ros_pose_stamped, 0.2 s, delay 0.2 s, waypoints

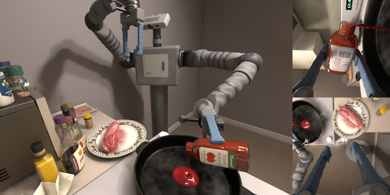R 495 -10 389, 21 0 -98, -36 -93 -7, 58. L 763 306 153, 100 2 2, 2 15 -99, 64. Camera 1093 221 442, -88 -27 -38, -27 96 -6
right_pose: {position: {x: 0.4955, y: -0.0101, z: 0.3891}, orientation: {x: -0.977, y: 0.188, z: -0.103, w: 0.018}}
right_gripper: {position: 0.0585}
left_pose: {position: {x: 0.7631, y: 0.3060, z: 0.1534}, orientation: {x: -0.463, y: 0.523, z: -0.461, w: 0.548}}
left_gripper: {position: 0.0643}

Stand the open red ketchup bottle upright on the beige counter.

right_pose: {position: {x: 0.4955, y: -0.0094, z: 0.3893}, orientation: {x: -0.977, y: 0.186, z: -0.101, w: 0.018}}
left_pose: {position: {x: 0.7630, y: 0.3058, z: 0.1533}, orientation: {x: -0.463, y: 0.523, z: -0.461, w: 0.548}}
left_gripper: {position: 0.0549}
